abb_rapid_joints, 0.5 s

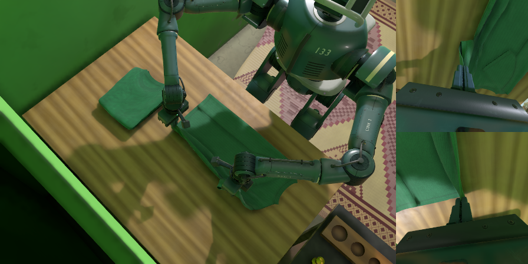R joints 93 41 -112 92 -90 69 -39, 496 -218 57, 2 0 -100, 100 -1 2, 2. L joints 91 26 -97 79 90 -82 -34, 543 120 122, 4 0 -100, -100 -5 -4, 2. Torso joints 367. Base. Camera 888 238 1304, -31 -27 -91, -69 72 3
T_ROB_R: MoveAbsJ [93.0,41.5,-112.0,92.1,-89.6,69.1,-39.3], vmax, fine, tool0;
T_ROB_R: g_MoveTo 2.4;
T_ROB_L: MoveAbsJ [90.6,25.6,-96.8,78.6,90.0,-82.3,-34.4], vmax, fine, tool0;
T_ROB_L: g_MoveTo 1.8;
Set_torso [367.1];
Set_base [0.0,0.0,0.0];

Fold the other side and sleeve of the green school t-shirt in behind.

T_ROB_R: MoveAbsJ [97.1,44.1,-115.3,99.6,-92.6,66.3,-34.1], vmax, fine, tool0;
T_ROB_R: g_MoveTo 0.0;
T_ROB_L: MoveAbsJ [94.1,31.5,-100.0,94.7,86.0,-78.6,-20.8], vmax, fine, tool0;
T_ROB_L: g_MoveTo 0.4;
Set_torso [352.5];
